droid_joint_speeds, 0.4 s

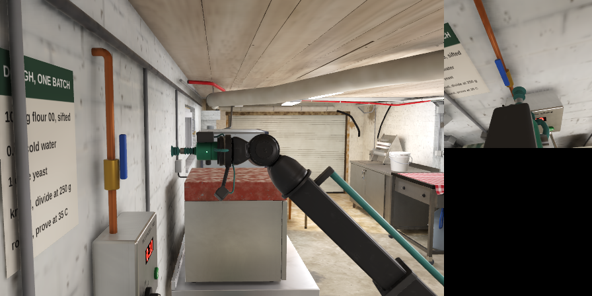R joints -82 134 263 257 12 -45 -8, 147 905 1642, -1 100 0, 100 1 0, 40. Torso joints 447. Camera -608 809 1713, 100 -1 -9, -1 -100 0

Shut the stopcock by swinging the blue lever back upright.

[0.06, 0.05, -0.057, -0.057, 0.08, -0.06, -0.05, 0.00, 0.000]
